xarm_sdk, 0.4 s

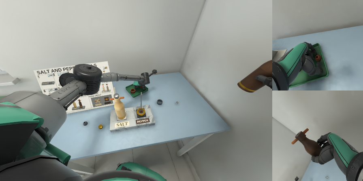R 486 -268 352, 70 70 -14, 71 -70 0, 47, tips 15 14 124, 21 76 126, 5 76 126, -12 73 122, -28 90 109. L 664 211 0, 21 -12 -97, -51 -86 0, 19, tips 17 -23 106, 17 -70 108, 6 -44 67, -10 -43 59, -22 -40 53. Base. Head 21 40. Camera 112 31 531, 66 28 -70, 36 -93 -3
right.set_servo_cartesian([485.9, -268.2, 351.9, 179.3, -81.9, 46.0])
right.set_gripper_position(413)
right.move_thumb(14.9, 14.0, 124.5)
right.move_index(20.7, 75.6, 125.6)
right.move_middle(4.6, 75.6, 125.5)
right.move_ring(-12.4, 73.3, 121.7)
right.move_little(-27.9, 90.1, 109.0)
left.set_servo_cartesian([663.7, 211.3, 0.3, -180.0, -14.3, -30.4])
left.set_gripper_position(168)
left.move_thumb(16.6, -23.1, 106.1)
left.move_index(16.8, -70.1, 107.8)
left.move_middle(6.3, -44.0, 67.1)
left.move_ring(-10.0, -42.5, 59.1)
left.move_little(-21.6, -39.8, 53.4)
base.move(0.0, 0.0, 0.0)
head.move(21.4, 40.2)

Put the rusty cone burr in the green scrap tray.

right.set_servo_cartesian([485.8, -268.2, 352.2, 179.3, -81.9, 46.1])
right.set_gripper_position(281)
right.move_thumb(16.0, 32.0, 121.7)
right.move_index(20.4, 65.0, 124.0)
right.move_middle(4.1, 70.7, 124.0)
right.move_ring(-12.7, 70.0, 121.3)
right.move_little(-27.8, 90.2, 109.0)
left.set_servo_cartesian([663.9, 211.3, 31.7, -180.0, -14.3, -30.4])
left.set_gripper_position(166)
left.move_thumb(16.4, -23.7, 106.5)
left.move_index(16.5, -70.2, 107.7)
left.move_middle(6.3, -43.2, 73.7)
left.move_ring(-10.0, -39.4, 63.9)
left.move_little(-21.0, -39.1, 59.1)
head.move(21.3, 40.2)
